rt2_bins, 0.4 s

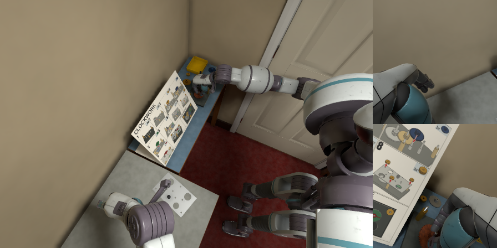R 532 -503 866, 2 -1 -100, 94 -34 2, 2, tips 20 40 152, 24 71 155, 9 55 80. L 596 248 1149, 0 0 -100, -100 0 0, 119, tips 21 14 152, 30 -130 154, 6 -130 154. Base. Camera 403 280 1897, 12 -47 -88, -96 -28 2

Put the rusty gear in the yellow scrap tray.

0 129 126 163 128 128 128 255 128 128 128 128 128 128 128 128 128 128 128 128 128 128 128 0 128 128 128 128 128 128 128 128 128 128 128 128
